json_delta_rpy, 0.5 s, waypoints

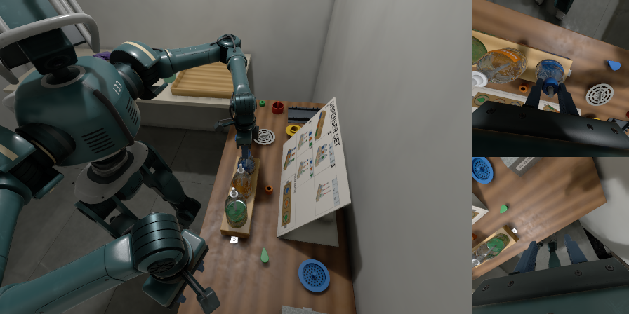R 499 -238 1105, 0 1 -100, -8 -100 -1, 52. L 416 224 983, 0 0 -100, -32 95 0, 30. Base. Camera 661 -300 1624, -31 57 -76, 90 43 -5

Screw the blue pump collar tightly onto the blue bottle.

{"right": {"position": {"x": 0.3, "y": 0.1, "z": -0.2}}, "left": {"position": {"x": 0.9, "y": 1.9, "z": -1.4}, "rotation": {"roll": 0.5, "pitch": -0.2, "yaw": -64.0}, "grip": 0.23}, "base": {"forward": 0.1, "left": 0.3, "turn_left": 0.0}}
